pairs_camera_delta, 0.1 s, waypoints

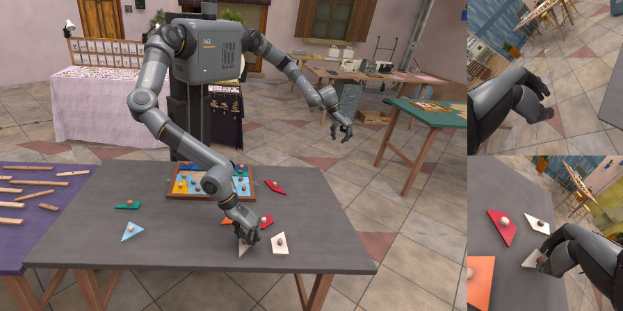R 37 261 842, -7 86 50, 92 24 -30, 21, tips 17 28 124, 25 65 125, 6 66 125, -13 40 67. L 514 -83 1280, -6 87 49, -84 -30 44, 27, tips 17 -25 123, 25 -68 125, 6 -69 125, -13 -40 67. Base. Camera 674, 6 -87 -49

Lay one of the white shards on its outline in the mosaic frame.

R: position x=-2 y=+11 z=+5 rotation rx=-0.1 ry=-0.1 rz=+0.5 grip=-9 thumb thumb_x=+0 thumb_y=+5 thumb_z=+0 index index_x=-1 index_y=-6 index_z=+0 middle middle_x=+0 middle_y=-5 middle_z=+0 ring ring_x=+0 ring_y=+0 ring_z=-1 | L: position x=-1 y=+0 z=+0 rotation rx=+0.1 ry=+0.7 rz=+0.6 thumb thumb_x=+0 thumb_y=+0 thumb_z=+0 index index_x=+0 index_y=-1 index_z=+0 middle middle_x=+0 middle_y=-1 middle_z=+0 ring ring_x=+0 ring_y=+0 ring_z=-1 | base forward=+0 left=+0 turn_left=+0.0
